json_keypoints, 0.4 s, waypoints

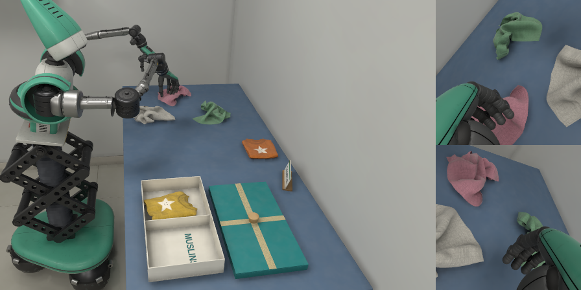R 531 129 191, -5 -6 -100, 65 76 -8, 43, tips 15 18 124, 21 76 125, 4 76 125, -12 77 121, -28 79 109. L 460 411 199, -17 4 -98, -95 26 17, 44, tips 15 -17 124, 21 -76 125, 4 -76 125, -13 -76 122, -28 -79 109. Base. Camera 384 -1653 990, 20 83 -52, 98 -20 7
{"right": {"points": [537.4, 136.8, 310.7, 510.3, 105.2, 193.8, 551.3, 153.2, 188.5], "thumb": [14.7, 17.9, 124.4], "index": [21.0, 76.0, 125.2], "middle": [4.2, 76.4, 125.2], "ring": [-12.2, 76.9, 121.4], "little": [-27.5, 79.2, 109.4]}, "left": {"points": [480.1, 405.8, 317.4, 429.6, 419.3, 204.7, 490.2, 402.9, 193.6], "thumb": [15.2, -17.4, 124.2], "index": [20.8, -76.2, 125.1], "middle": [4.0, -76.2, 125.0], "ring": [-12.7, -76.5, 121.6], "little": [-27.6, -78.8, 109.4]}, "base": [0.0, 0.0, 0.000]}

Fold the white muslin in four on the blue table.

{"right": {"points": [540.0, 145.2, 294.0, 515.2, 116.8, 176.4, 554.0, 160.3, 172.3], "thumb": [15.2, 24.9, 123.4], "index": [21.0, 73.0, 124.7], "middle": [4.2, 74.9, 124.7], "ring": [-12.2, 74.0, 121.4], "little": [-27.5, 76.2, 109.4]}, "left": {"points": [479.5, 399.4, 300.7, 431.8, 408.4, 186.8, 491.1, 397.8, 177.4], "thumb": [15.2, -22.4, 123.7], "index": [20.8, -74.1, 125.1], "middle": [4.0, -75.1, 125.0], "ring": [-12.7, -74.5, 121.6], "little": [-27.6, -75.8, 109.4]}, "base": [-0.1, 0.1, 0.000]}
